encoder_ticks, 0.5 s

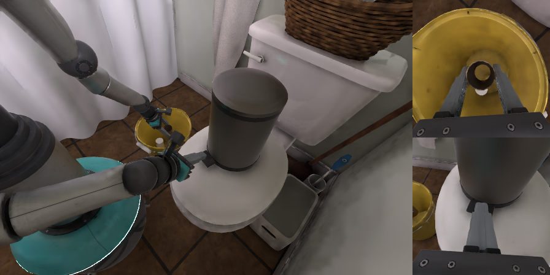R joints -4 -2 -27 82 -151 30 -40, 382 105 492, 56 60 -57, 73 -68 0, 0. L joints 4 10 41 27 39 -16 104, 228 392 265, 36 18 -92, 6 -98 -17, 42. Torso joints 48. Camera 365 -201 966, 5 62 -78, 100 -1 6
2006,2023,1736,2981,326,2390,1591,0,2090,2156,2519,2353,2497,1865,3235,42,48

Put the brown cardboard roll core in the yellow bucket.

1971,2049,1740,3037,329,2405,1595,52,1982,2097,2529,2600,2526,1752,3258,80,48
